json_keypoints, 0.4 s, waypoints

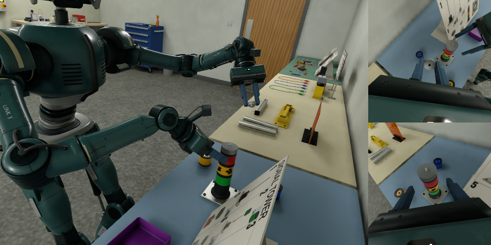R 582 45 175, 55 60 -57, 74 -68 0, 81. L 622 220 291, 43 -52 -74, -88 -42 -22, 27. Base. Camera 753 -576 549, -38 83 -42, 89 46 10
{"right": {"points": [515.4, -27.1, 243.3, 544.6, 79.7, 174.7, 619.1, 11.2, 174.5]}, "left": {"points": [570.5, 282.2, 379.4, 601.8, 210.2, 285.7, 642.8, 229.9, 295.9]}, "base": [0.0, 0.0, 0.000]}

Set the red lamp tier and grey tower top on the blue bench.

{"right": {"points": [515.5, -28.4, 244.0, 544.8, 78.4, 175.4, 619.2, 9.9, 175.2]}, "left": {"points": [565.8, 306.5, 376.9, 607.1, 230.4, 291.9, 638.8, 246.8, 300.5]}, "base": [-0.2, -0.2, 0.000]}
